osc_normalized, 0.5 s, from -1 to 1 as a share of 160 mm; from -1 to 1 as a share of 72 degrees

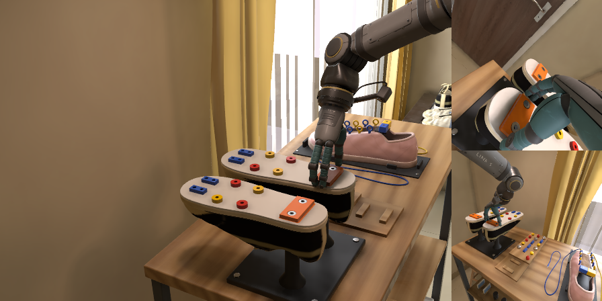R 453 49 170, -1 -1 -100, 1 100 -1, 75, tips 12 -5 104, 18 83 105, 4 83 105. Base. Camera 142 851 612, 50 -76 -42, -85 -53 -6

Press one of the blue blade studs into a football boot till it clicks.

[0.001, -0.005, 0.186, 0.000, 0.000, 0.000, -0.88, 0.000, 0.000, 0.000, 0.000, 0.000, 0.000, 0.000, 0.000, 0.000, 0.000, 0.000, 0.000]
